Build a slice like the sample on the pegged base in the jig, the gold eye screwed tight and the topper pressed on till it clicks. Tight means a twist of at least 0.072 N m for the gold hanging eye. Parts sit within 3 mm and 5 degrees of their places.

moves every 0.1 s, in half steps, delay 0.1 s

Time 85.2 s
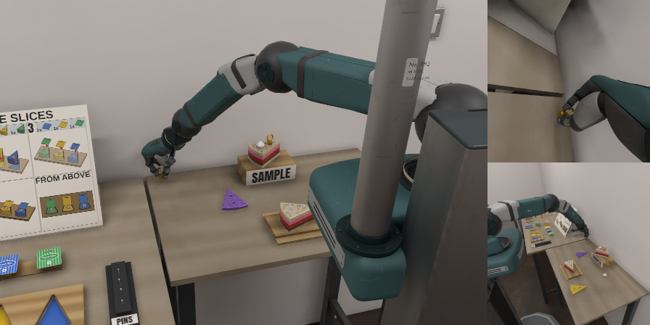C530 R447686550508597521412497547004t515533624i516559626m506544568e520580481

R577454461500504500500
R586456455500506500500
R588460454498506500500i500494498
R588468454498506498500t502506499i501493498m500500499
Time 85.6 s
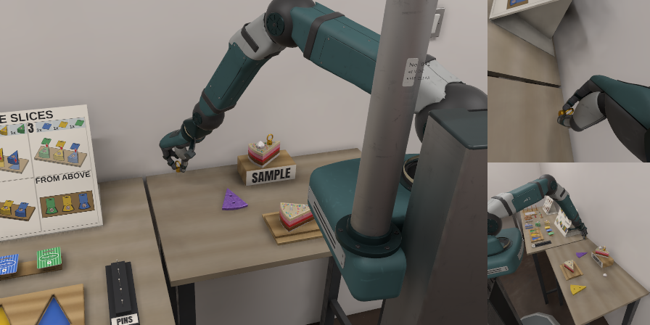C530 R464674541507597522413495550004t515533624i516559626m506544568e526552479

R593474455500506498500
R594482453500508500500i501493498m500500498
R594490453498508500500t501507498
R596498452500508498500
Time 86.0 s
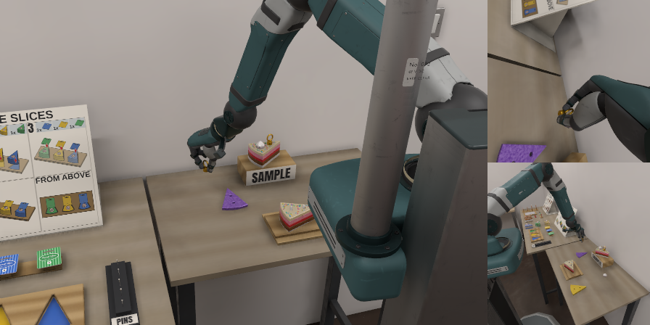C530 R481669532507597522416494553004t516532625i516558626m506544567e531541478

R596502452500508500500
R596502454500510500500
R596504452498512500500
R596506452498512500500
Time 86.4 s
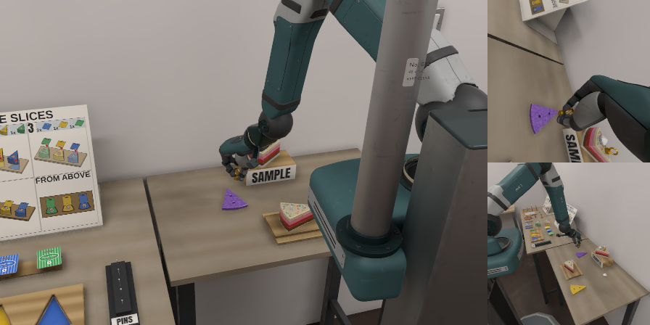C530 R505669520508597522420494560003t516533625i516558626m506544566e539533478

R596506452500512500500
R595508455500514500500
R593510455500514500500
R587510458500514500500t499506499m500500499
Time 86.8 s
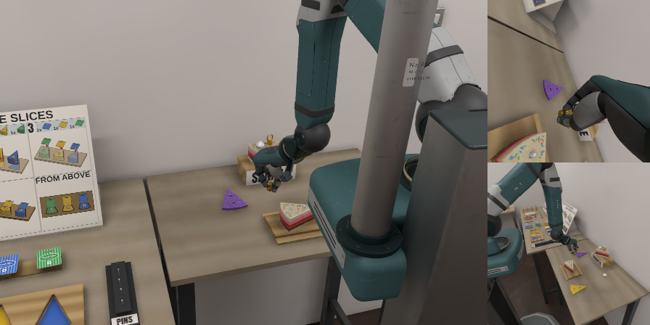C530 R523670511510597521426493566003t516533625i516558626m506544566e544532480

R576508463500514500500
R556508474500510500500
R537506484500506498500i501494498
R521502493500504498500t501506498i501495498m500500501
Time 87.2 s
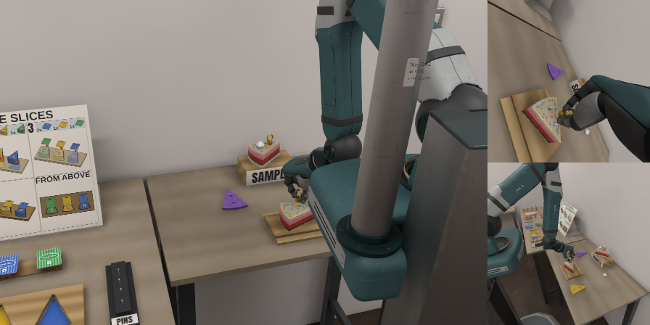C530 R538672503511597520432493573004t514532625i516558625m506544565e548535485

Rt501505499
Rm500500502
hold
hold
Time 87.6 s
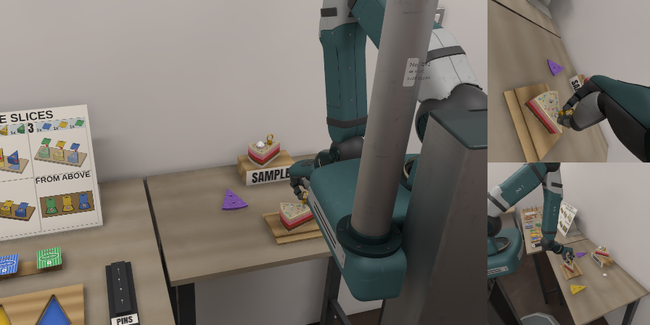C530 R541672502512597520434493574004t514532625i516558625m507544567e550535486

R501506504
R499512506
R499512504
R500508502
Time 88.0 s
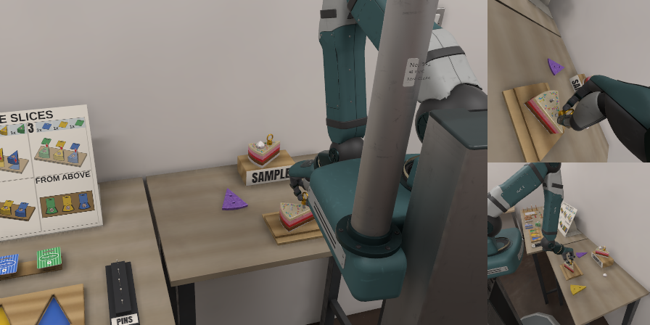C530 R541674502512597519434493574004t514532625i516558625m507544567e549536487

R500508500
R500508500
hold
hold
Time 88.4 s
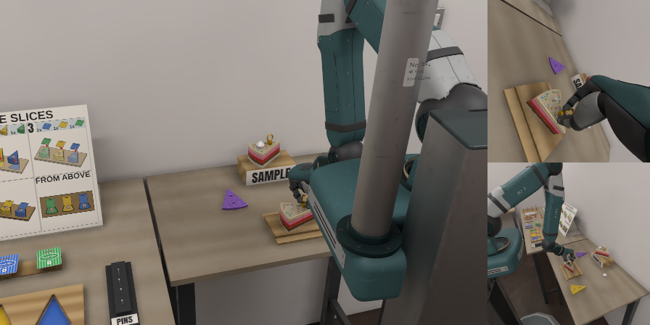C530 R541676503512597520434493574004t514532625i516558625m507544567e549539488

hold
Rt501504499i500497499m500500501
Rt500501500i500499500m500500501
Rt500499500i500501500m500500499
Rt500497500i500503500m500500499
Rt500495500i500505500
Rt500495499i499507500m500499503
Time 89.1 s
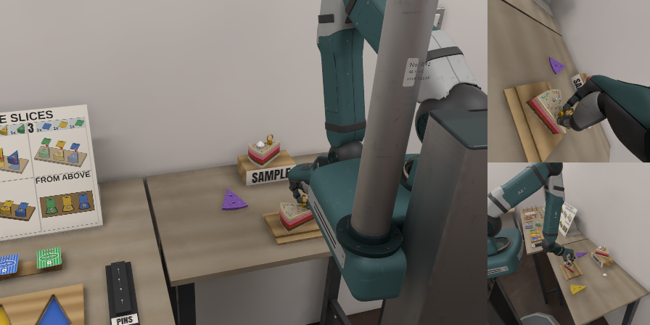C530 R541675503512597520434493574006t514530625i516559625m507544567e549539488

Rt500498499i499505500m500499505
Rt501500499m500500505
R500500500500502502500t501501500m500499503
R500500502497506503500m500500502
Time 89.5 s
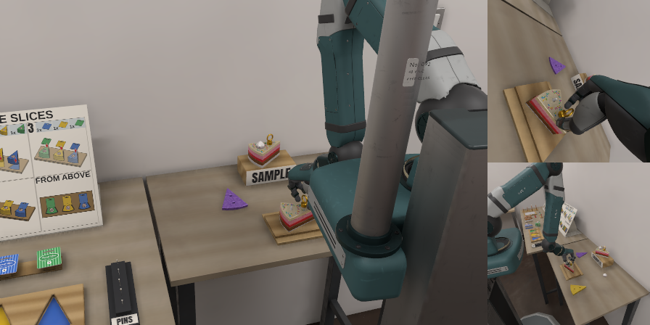C530 R541676503512597520434493575012t515527624i515566625m507543572e549539488

R502502502493510506500m500500502
R502502502493512506500
R502502502492514508500
R502500502492514508500
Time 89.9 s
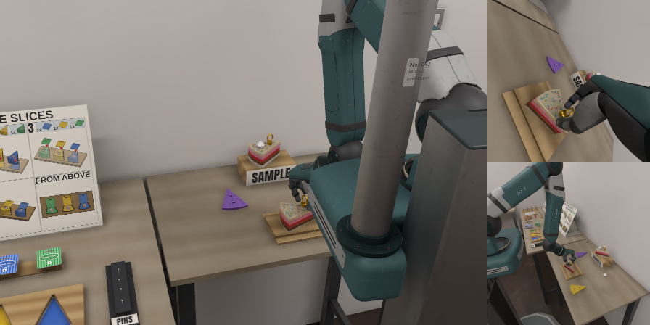C530 R541676503510598515439494579012t515528624i515566625m507543574e550538488

R502500502492514508500
R502502502492514508500
R501502504492514508500
R503502503491514506500
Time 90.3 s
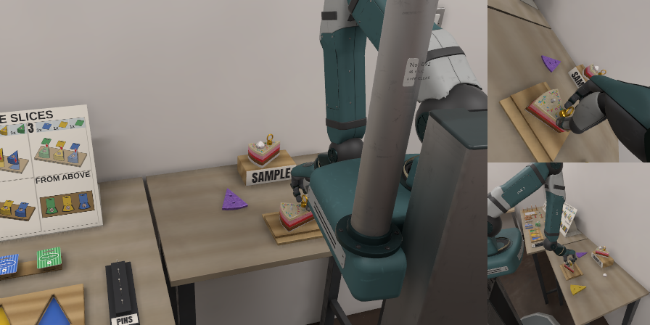C530 R541676503505600507449496586012t515528624i515566625m507543574e551537488

R502500502491514506500
R502500502493512506500
R502500502495510505500
hold
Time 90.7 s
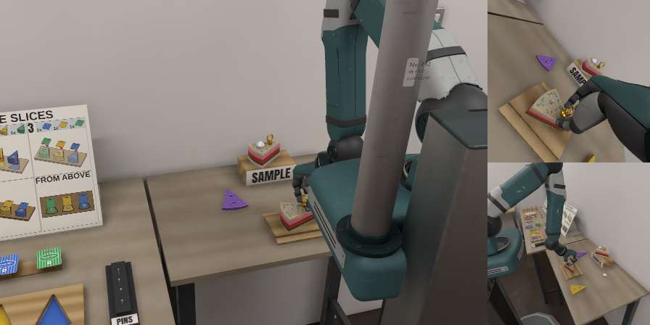C530 R541677503500600501458499591012t515528624i515566625m507543574e552537488

R500500500
hold
hold
Rt500505500i500496500
hold
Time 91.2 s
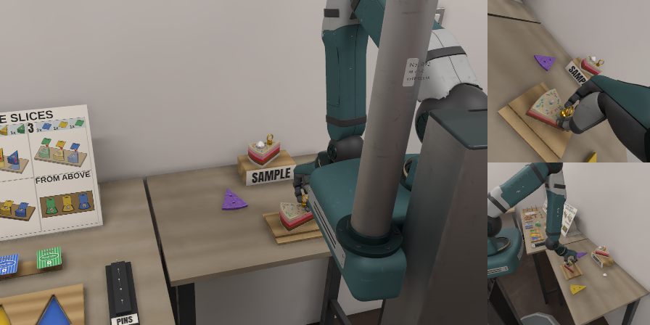C530 R541677503500600500459500591011t515528624i515565625m507543574e552537488

Rt500505500i500495500
Rt500505500i501495500
Rt500505500i501495500
Rt500503499i500497499
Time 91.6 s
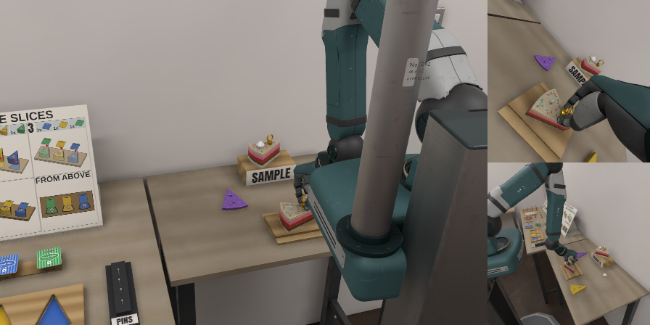C530 R541676503500600500459500591005t515533625i516561626m507543574e552536488

Rt501505498i501495498m500500497
Ri501495498
Rt500508498i501493498m500500497
Rm500500497
Rm500500497
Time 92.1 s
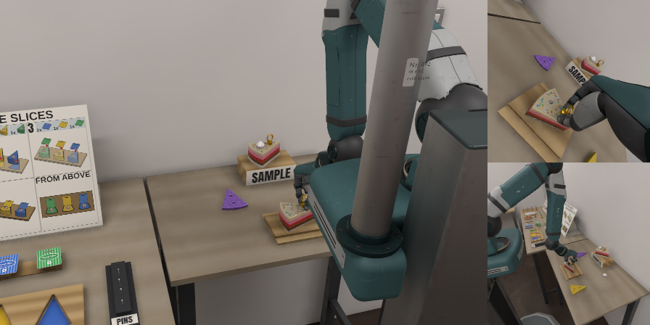C530 R541677503500600500459500591003t515534624i516559625m507543571e552537488

Ri501494499m500500497
hold
Rm500500497
hold
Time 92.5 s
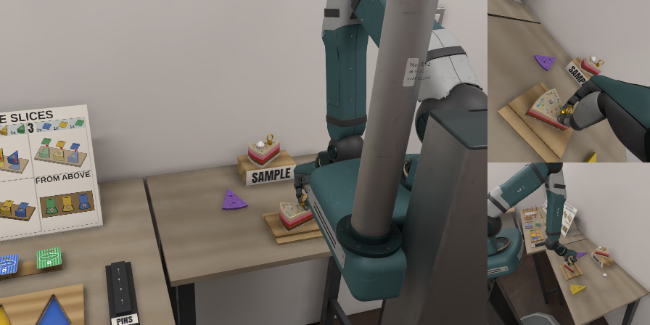C530 R541676503500600500459500591002t515534624i516559626m507544568e552536488

hold
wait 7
Rt500502499i500498499m500500501
Rt500496500i500504500m500500502
Rt498495500i501505500m500500503
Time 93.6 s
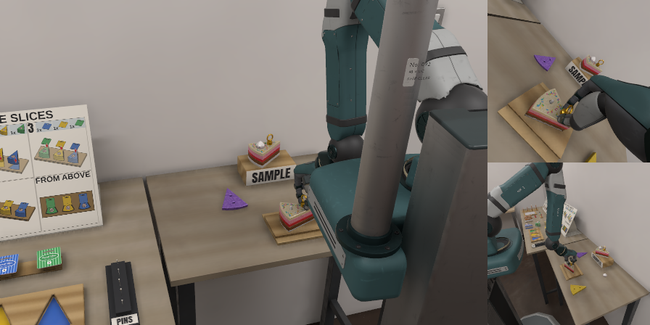C530 R541676503500600500459500591004t515533624i516560625m507544567e552536488

Rt494497500i505503500m500500503
Rt490501500i509500500m500500503
Rt489505500i511496500
Rt493507500i508494500m500500502
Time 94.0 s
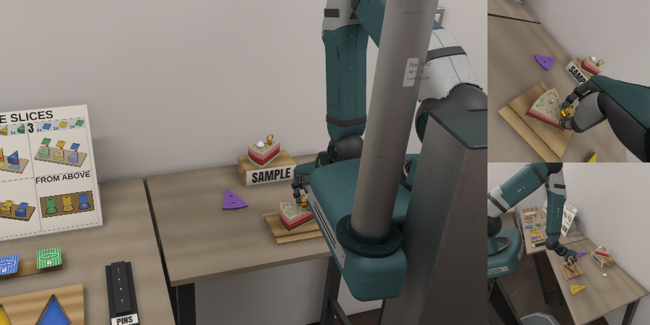C530 R541677503500600500459500591006t506531625i524562625m507544570e552537488

Rt498508500i502493500
Rt504508499i497492499
Rt507508499i495492498m500500501
Rt507505500i496495499
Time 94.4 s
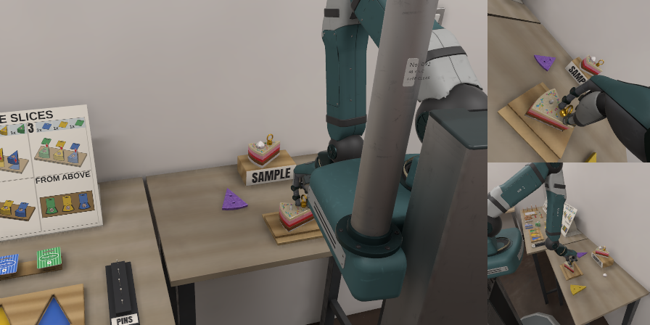C530 R541676503500600500459500591000t504538624i526555625m507544571e552536488

hold
Rt507504499i497496498m500500501
Rt507504499i496496498
Rt508504498
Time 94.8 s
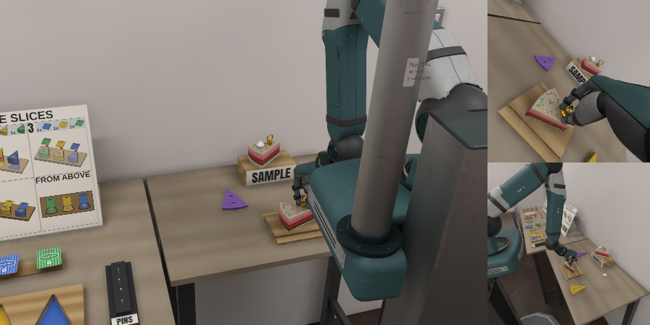C530 R541676503500600500459500591000t507537625i523556626m507543572e552536488

Rt509505498i496496498
Rt509506498i496496498
Rt508507498i496495498
Rt507508498
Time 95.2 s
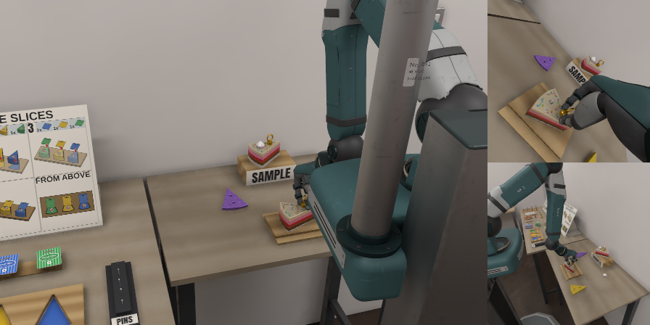C530 R541676503500600500459500591002t513534625i517558626m507543573e552536488

Rt504500499i498502500
Rt503497499i499505500
Rt502496499i499505500
Rt497497500i502504500
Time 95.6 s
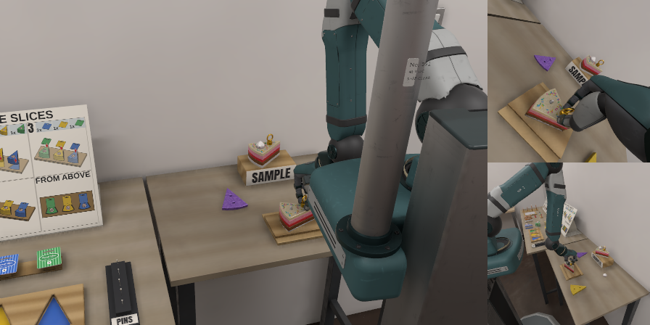C530 R541677503500600500459500591006t516531624i515561625m507544573e552536488

Rt492500500i508501500
Rt488504500i512497500
Rt489507500i511495500
Rt495507500i505494500
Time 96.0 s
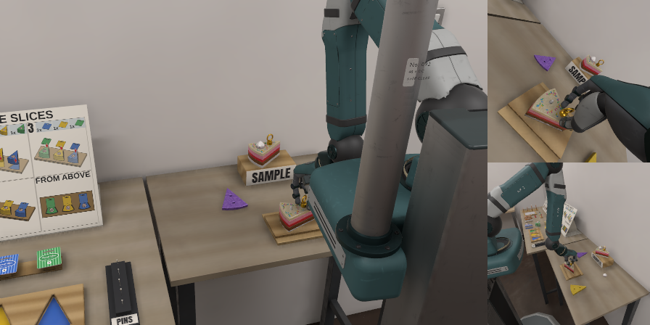C530 R541677503500600500459500591004t505533624i527560626m507544573e552536488

Rt502508500i499493499
Rt506508499i495492498
Rt507505500i495494499
hold
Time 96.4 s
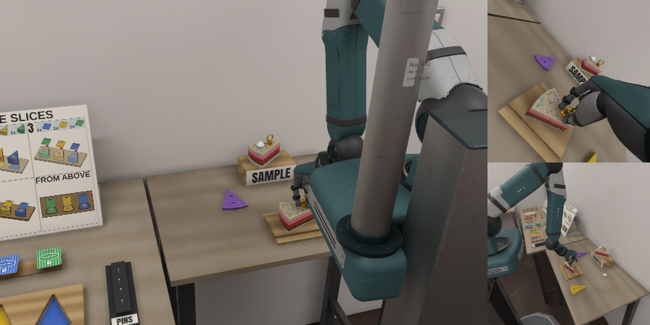C530 R541677503500600500459500591000t505539624i526555625m507544573e552536488

Rt506503500i497496499
Rt507504499i497496498
Rt508504499i496497498
Rt509504498i496496498
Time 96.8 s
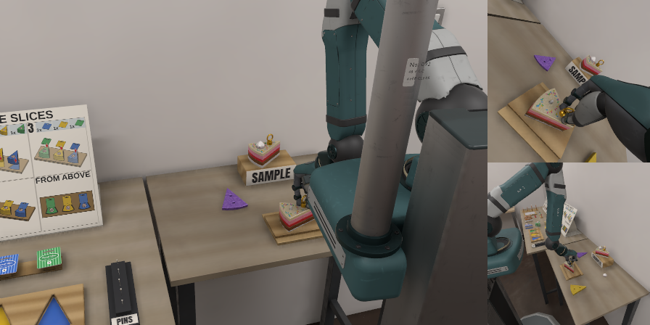C530 R541677503500600500459500591000t507537625i522556626m507544573e552536488

Rt509505498i496496498
Rt509506498i496495498
hold
Rt505507498
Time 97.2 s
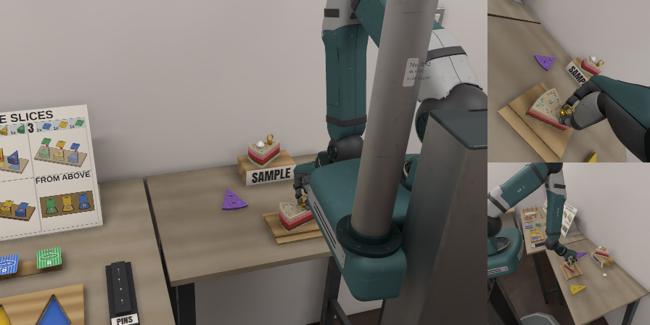C530 R541676503500600500459500591003t513533625i517558626m507544573e552536488

Rt503504498i499498499
Rt502499499i499504500
Rt503496499i499506500
Rt502497500
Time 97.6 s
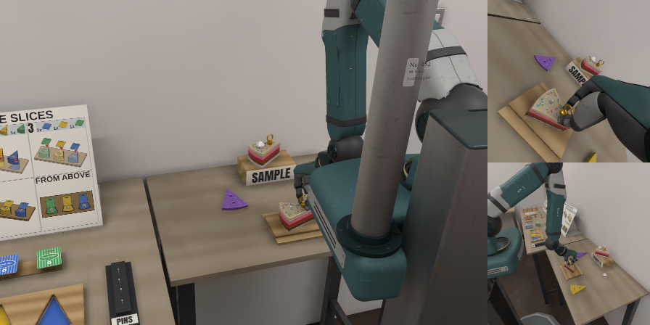C530 R541677503500600500459500591006t515532624i515561625m507544573e552536488

hold
R500500500t499499500i500502500
Ri501501500
Rt499500500i500499500
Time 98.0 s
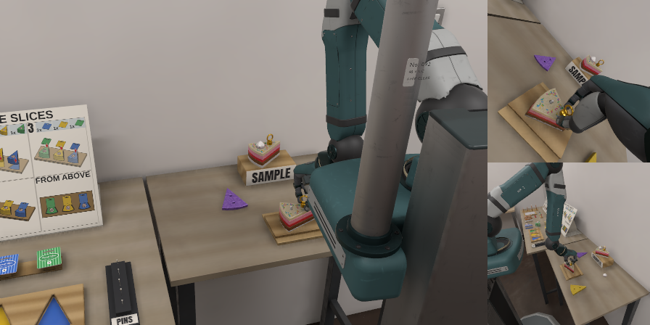C530 R541677503500600500459500591009t516529624i515564625m507544573e552536488

Ri499500500m499500501
Rm499500502
Ri500501500
Rm500500501
R500498500
R500496500
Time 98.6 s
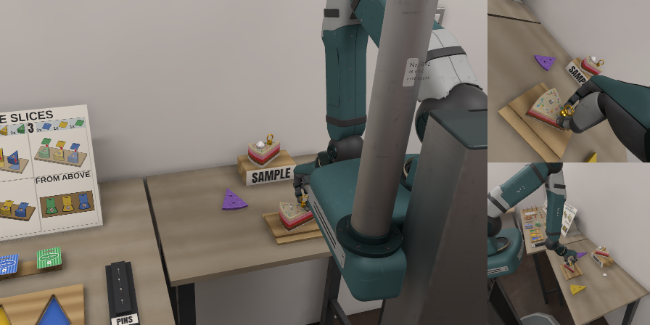C530 R541676503500600500459500591010t515529624i515564625m506543574e552536488

hold
hold
Rt500502500i500498500
Rt500505500i500495500
hold
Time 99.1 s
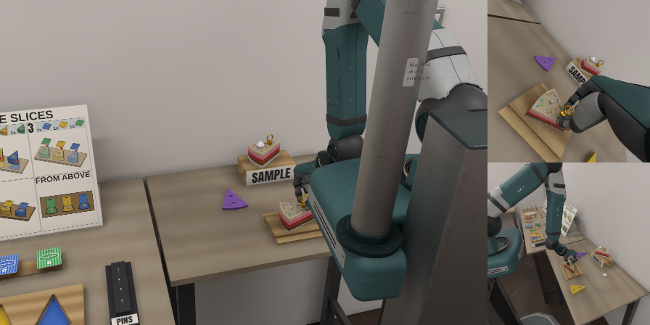C530 R541676503500600500459500591008t515530624i515564625m506543574e552536488

Rt500504500i501495500
Rt500499500i501495500
Rt500503499i500496499m500500499
Rt500506498i500494498m500500497
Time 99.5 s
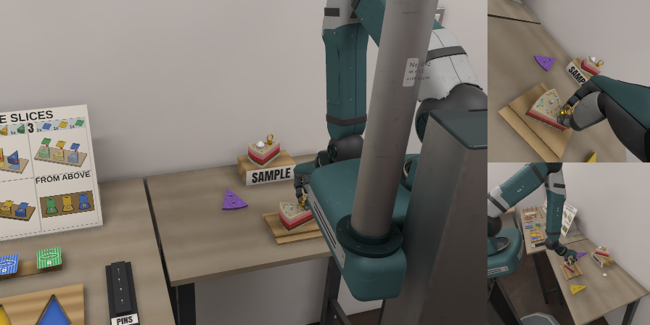C530 R541676503500600500459500591004t515532625i516559626m506543574e552536488

Rt501508498i501496498
Rt501508498i501495498m500500497
Rm500500497
Ri501494498m500500497
Rm500500497
hold
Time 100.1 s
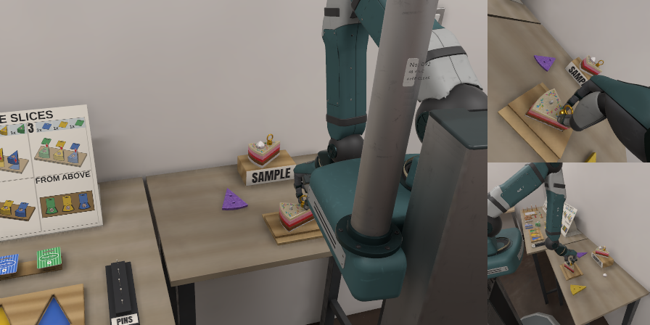C530 R541676503500600500459500591003t515533624i516559625m506544569e552536488

Rm500500497
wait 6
Rt501505499i501496499m500500501
Rt500497500i500503500m500500502
Rt499495500i500505500m500500503
Rt496496500i504504500m500500503
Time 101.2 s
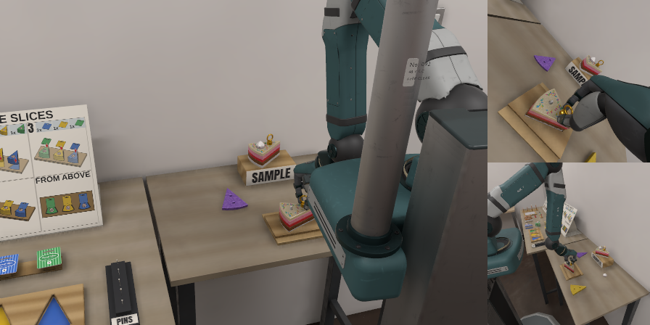C530 R541676503500600500459500591005t515532624i516560625m507544567e552536488

Rt491500500i508500500m500500503
Rt489505500i511496500
Rt490506500i509494500m500500502
Rt496507500i503494500
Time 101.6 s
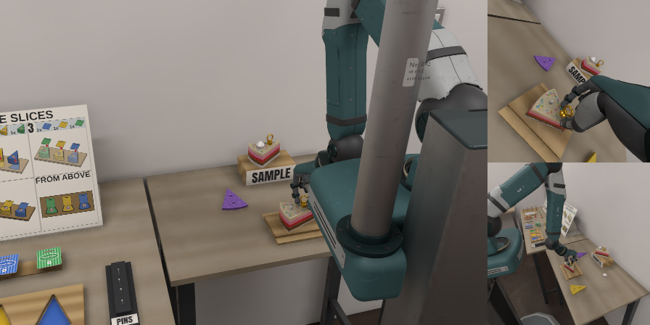C530 R541676503500600500459500591004t504533625i527560625m507544571e552536488

Rt503508500i498492499
Rt507508499i495491498m500500501
Rt508505499i496494498
hold
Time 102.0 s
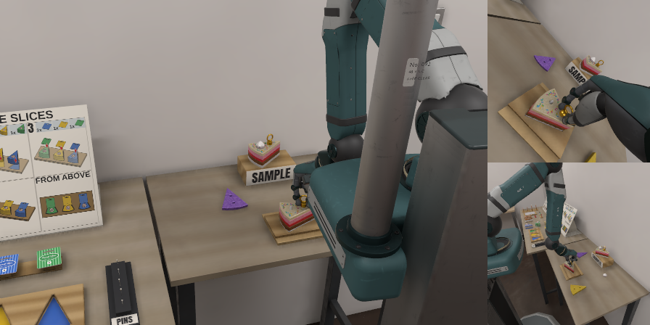C530 R541676503500600500459500591000t505538625i526554625m506544572e552536488

Ri497496498m500500501
Rt506504499i496496498
Rt507504499i495497498
Rt509504498i495496498
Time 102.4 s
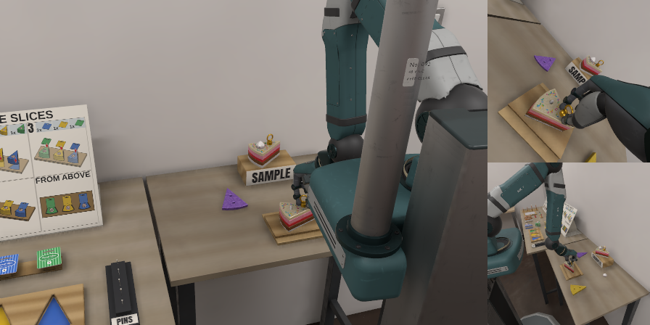C530 R541676503500600500459500591000t507536624i523556625m506544573e552536488

Rt509505498i495495498
Rt509506498
Ri498494498
Rt503500500i498501500
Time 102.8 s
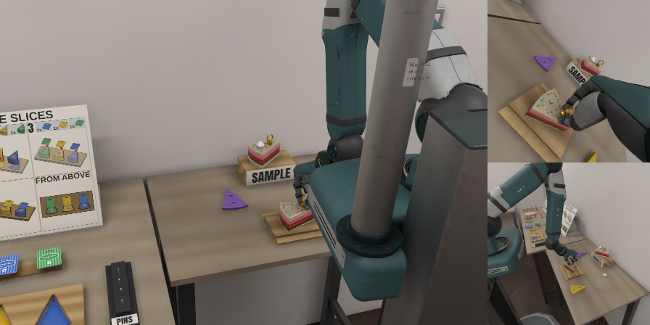C530 R541676503500600500459500591003t515533625i517558625m506544573e552536488

Rt502497500i499504500
Rt501496500i499505500
Rt499497500i502504500
Rt493499500i507501500
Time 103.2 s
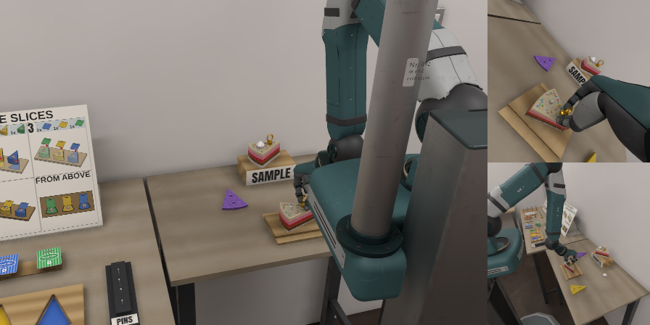C530 R541676503500600500459500591009t516530625i516563625m507544573e552536488

Rt488503500i511497500
Rt488506500i511494500
Rt493507499i506494499
Rt500508499i500493499
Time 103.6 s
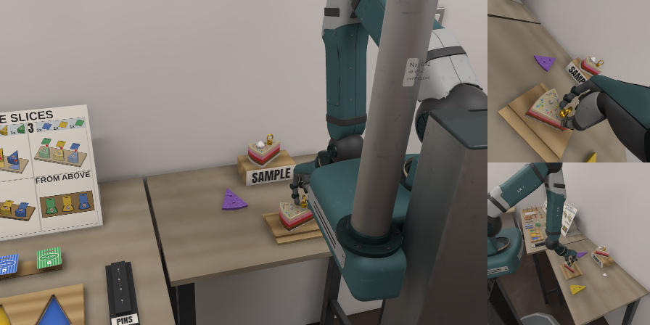C530 R541676503500600500459500591002t503534625i528558625m506544573e552536488

Rt505508499i496492498
Rt506508499i495492498
Rt507504500i497496499
Ri497496499
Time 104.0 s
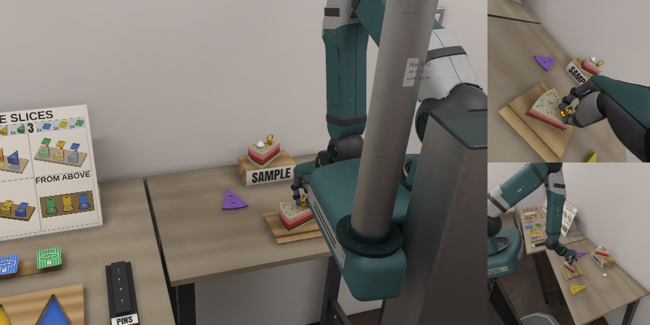C530 R541676503500600500459500591000t505538624i525554625m506544573e552536488

Rt507503499i497497498
Rt508503499i496497498
Rt508504498i495496498
Rt509505498i495496498
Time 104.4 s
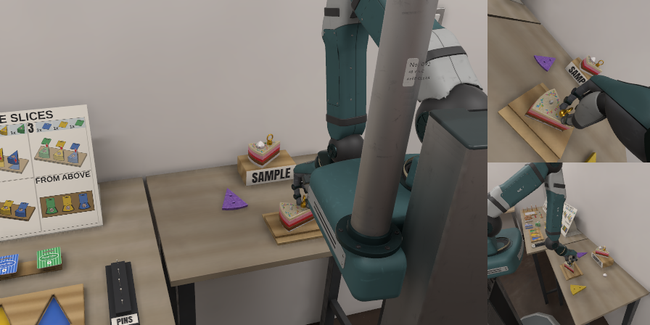C530 R541676503500600500459500591000t508536624i522556625m506544573e552536488

Rt509506498i496495498
Ri497494498
Rt506507498
Rt503498500i499502500
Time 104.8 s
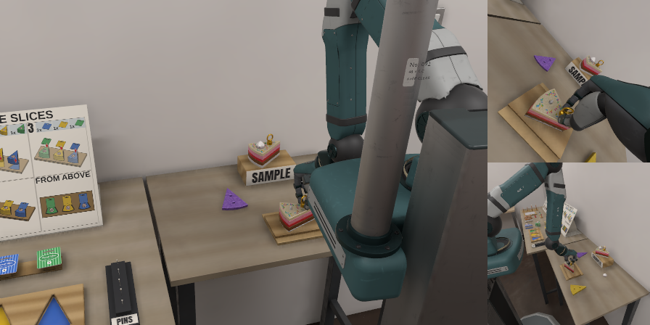C530 R541676503500600500459500591003t514533625i516558625m507544573e552536488

Rt502496500i500505500
Rt500496500
Rt495498500i504503500
Rt489501500i509499500
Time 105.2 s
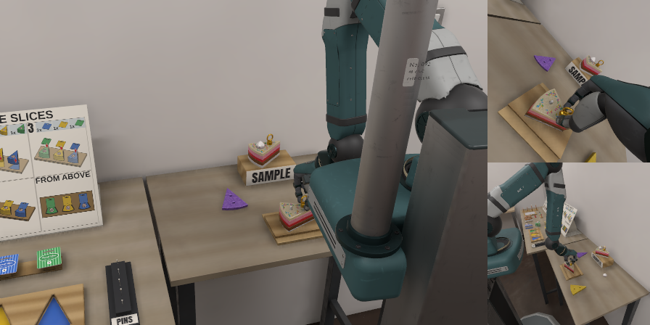C530 R541676503500600500459500591009t516530625i516563625m507544573e552536488

Rt487505500i512495500
Rt491507500i509494500
Rt498508499i503493499
Rt504508499i497492499
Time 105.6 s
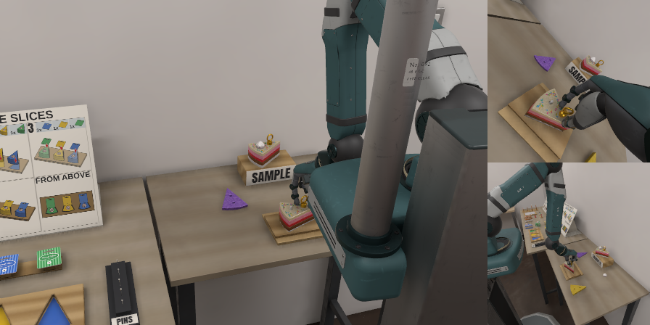C530 R541676503500600500459500591002t503534625i528558625m506544573e552536488

Rt507508499i495492498
Rt507504500i496495499
hold
Rt507504499i497496498
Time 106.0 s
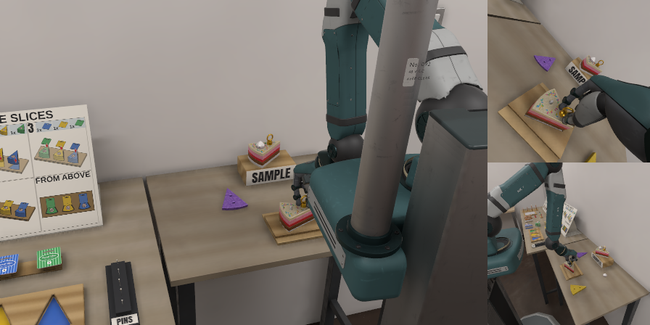C530 R541676503500600500459500591000t506537625i525554625m506544573e552536488

Rt507504499i496497498
Rt508504498i495497498
Rt508504498i495496498
Rt509505498i496495498
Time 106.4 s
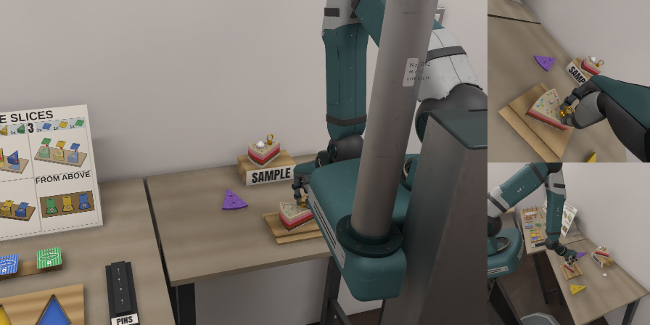C530 R541676503500600500459500591001t509535624i520557625m506544573e552536488

Rt508506498i497494498
Rt507507498
Rt503500500i498501500
Rt502497500i499504500
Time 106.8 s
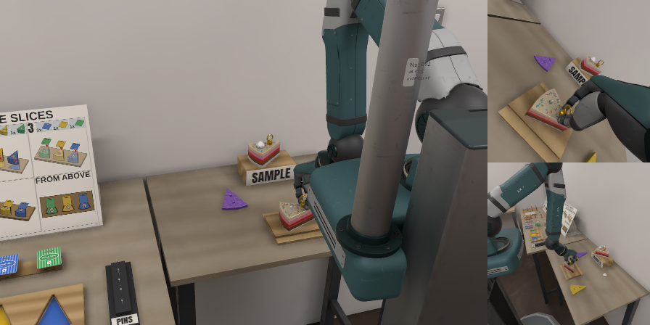C530 R541676503500600500459500591003t515533625i516558625m507544573e552536488

Rt501496500i499505500
Rt498497500i503504500
Rt492500500i508501500
Rt488504500i511497500
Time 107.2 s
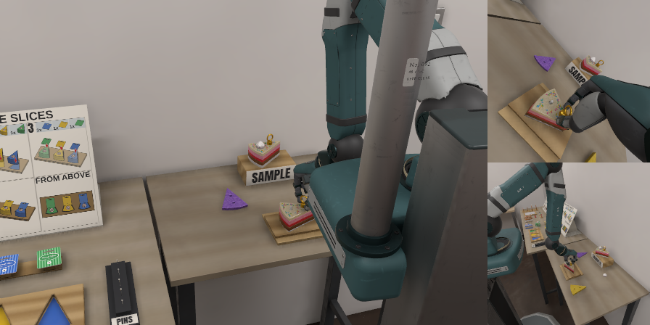C530 R541676503500600500459500591009t513529625i519563626m506544573e552536488

Rt488506500i510494500
Rt494507499i505493499
Rt501508499i499492499
Rt506508499i495492498
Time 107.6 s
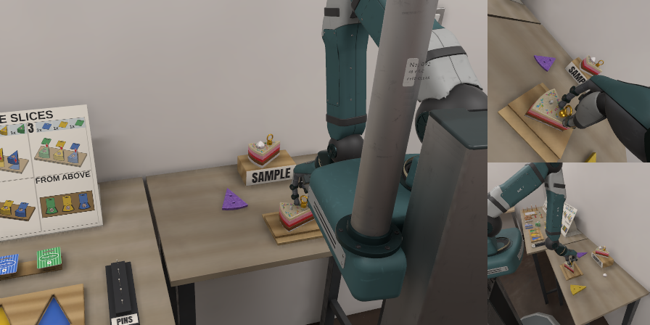C530 R541676503500600500459500591000t503536624i528556625m506544573e552536488

Rt508505500
hold
Rt506504499i497496498
Rt507504499i497496498
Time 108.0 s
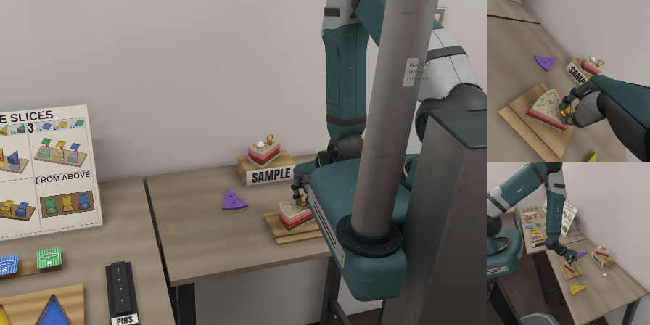C530 R541676503500600500459500591000t507537625i525555625m506544573e552536488

Rt507504498i496496498
Rt508504498i496495498
Rt508505498i495495498
Rt508506498i496495498
